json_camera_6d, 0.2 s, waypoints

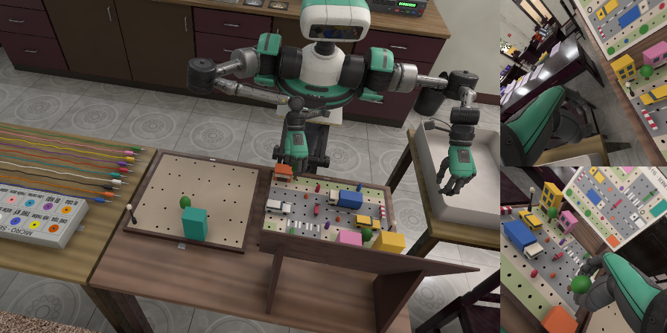R 165 3 1154, -5 69 72, 9 72 -69, 30, tips 14 22 124, 24 67 126, 6 67 125, -10 43 56, -22 42 51. L 601 60 1034, -5 68 73, 1 -73 68, 25, tips 15 -27 124, 24 -67 125, 7 -67 125, -10 -40 66, -22 -39 60. Base. Camera 1790, 5 -68 -73
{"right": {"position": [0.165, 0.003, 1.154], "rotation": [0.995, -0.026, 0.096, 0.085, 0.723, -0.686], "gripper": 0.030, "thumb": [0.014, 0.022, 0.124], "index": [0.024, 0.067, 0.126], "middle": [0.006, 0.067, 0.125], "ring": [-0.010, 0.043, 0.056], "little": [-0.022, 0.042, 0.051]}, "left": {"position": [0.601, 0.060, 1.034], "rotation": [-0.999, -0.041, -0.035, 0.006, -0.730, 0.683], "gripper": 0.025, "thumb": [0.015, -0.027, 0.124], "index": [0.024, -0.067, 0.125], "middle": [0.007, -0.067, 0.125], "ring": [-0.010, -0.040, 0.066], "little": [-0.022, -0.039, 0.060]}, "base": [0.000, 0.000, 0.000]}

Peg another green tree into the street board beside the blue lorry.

{"right": {"position": [0.220, -0.002, 1.160], "rotation": [0.995, -0.038, 0.096, 0.094, 0.716, -0.692], "gripper": 0.015, "thumb": [0.016, 0.039, 0.120], "index": [0.023, 0.057, 0.123], "middle": [0.006, 0.060, 0.123], "ring": [-0.011, 0.042, 0.056], "little": [-0.021, 0.041, 0.051]}, "left": {"position": [0.601, 0.061, 1.034], "rotation": [-0.999, -0.041, -0.035, 0.006, -0.730, 0.683], "gripper": 0.026, "thumb": [0.015, -0.026, 0.124], "index": [0.023, -0.066, 0.125], "middle": [0.007, -0.067, 0.125], "ring": [-0.010, -0.040, 0.066], "little": [-0.021, -0.039, 0.059]}, "base": [0.000, 0.000, 0.000]}
